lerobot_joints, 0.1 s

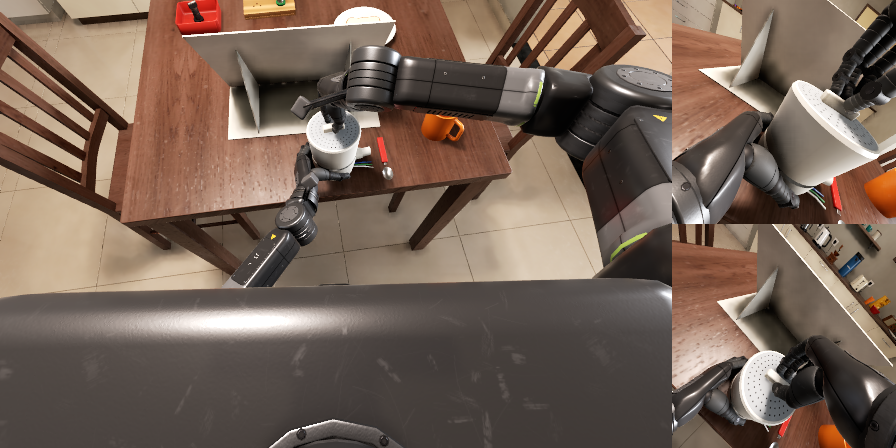R joints 71 27 -87 105 37 -68 63, 476 -7 165, 3 1 -100, 92 38 3, 13, tips 16 32 124, 21 62 126, 4 60 125, -13 56 122, -28 58 110. L joints 0 5 -34 88 -58 -25 143, 473 -2 40, 60 -71 -36, -76 -64 0, 96, tips 4 11 121, 22 -103 123, 5 -101 125, -13 -119 114, -28 -115 94. Torso joints 351. Base. Camera 52 -2 657, 37 -1 -93, -3 -100 0
{"right_j1.pos": 71.0, "right_j2.pos": 26.8, "right_j3.pos": -87.4, "right_j4.pos": 105.0, "right_j5.pos": 37.5, "right_j6.pos": -68.3, "right_j7.pos": 62.7, "right_grip.pos": 14, "right_thumb_x.pos": 15.6, "right_thumb_y.pos": 32.1, "right_thumb_z.pos": 124.4, "right_index_x.pos": 20.9, "right_index_y.pos": 61.6, "right_index_z.pos": 125.6, "right_middle_x.pos": 4.0, "right_middle_y.pos": 59.5, "right_middle_z.pos": 124.8, "right_ring_x.pos": -12.7, "right_ring_y.pos": 56.2, "right_ring_z.pos": 121.8, "right_little_x.pos": -27.8, "right_little_y.pos": 57.7, "right_little_z.pos": 109.6, "left_j1.pos": -0.5, "left_j2.pos": 5.0, "left_j3.pos": -34.4, "left_j4.pos": 88.4, "left_j5.pos": -58.0, "left_j6.pos": -25.4, "left_j7.pos": 143.2, "left_grip.pos": 100, "left_thumb_x.pos": 3.5, "left_thumb_y.pos": 10.8, "left_thumb_z.pos": 121.3, "left_index_x.pos": 22.3, "left_index_y.pos": -102.8, "left_index_z.pos": 123.0, "left_middle_x.pos": 4.6, "left_middle_y.pos": -100.7, "left_middle_z.pos": 124.6, "left_ring_x.pos": -12.6, "left_ring_y.pos": -118.5, "left_ring_z.pos": 114.2, "left_little_x.pos": -28.2, "left_little_y.pos": -115.1, "left_little_z.pos": 94.2, "t1.pos": 350.8, "forward.pos": 0.0, "left.pos": 0.0, "turn_left.pos": 0.0}

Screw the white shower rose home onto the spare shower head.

{"right_j1.pos": 67.3, "right_j2.pos": 30.5, "right_j3.pos": -87.7, "right_j4.pos": 112.1, "right_j5.pos": 24.8, "right_j6.pos": -67.0, "right_j7.pos": 68.7, "right_grip.pos": 26, "right_thumb_x.pos": 15.7, "right_thumb_y.pos": 24.6, "right_thumb_z.pos": 124.4, "right_index_x.pos": 20.9, "right_index_y.pos": 69.2, "right_index_z.pos": 125.6, "right_middle_x.pos": 4.0, "right_middle_y.pos": 68.1, "right_middle_z.pos": 124.8, "right_ring_x.pos": -12.7, "right_ring_y.pos": 65.8, "right_ring_z.pos": 121.8, "right_little_x.pos": -27.8, "right_little_y.pos": 68.2, "right_little_z.pos": 109.6, "left_j1.pos": -0.5, "left_j2.pos": 5.0, "left_j3.pos": -34.3, "left_j4.pos": 88.3, "left_j5.pos": -58.1, "left_j6.pos": -25.4, "left_j7.pos": 143.3, "left_grip.pos": 86, "left_thumb_x.pos": 5.8, "left_thumb_y.pos": -27.8, "left_thumb_z.pos": 125.2, "left_index_x.pos": 20.7, "left_index_y.pos": -83.1, "left_index_z.pos": 125.1, "left_middle_x.pos": 3.8, "left_middle_y.pos": -79.1, "left_middle_z.pos": 123.6, "left_ring_x.pos": -12.7, "left_ring_y.pos": -118.6, "left_ring_z.pos": 114.1, "left_little_x.pos": -27.9, "left_little_y.pos": -115.1, "left_little_z.pos": 93.5, "t1.pos": 350.7, "forward.pos": 0.1, "left.pos": 0.0, "turn_left.pos": 0.0}
